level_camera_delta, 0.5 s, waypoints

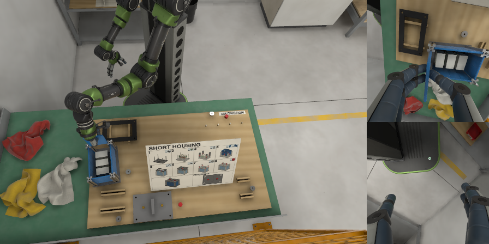R -376 1390 1031, 0 100 0, -63 0 -78, 126, tips 0 -75 146, 12 74 147, -12 74 147. L -324 1008 369, -3 100 9, 19 9 -98, 0, tips 0 9 144, 12 -8 146, -12 -8 146. Base. Camera 2075, 6 91 41, 100 -7 0

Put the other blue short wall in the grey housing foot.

R500500500t500500500i500500500m500500500 L500557499t500476487i500523487m500526484 B500500500
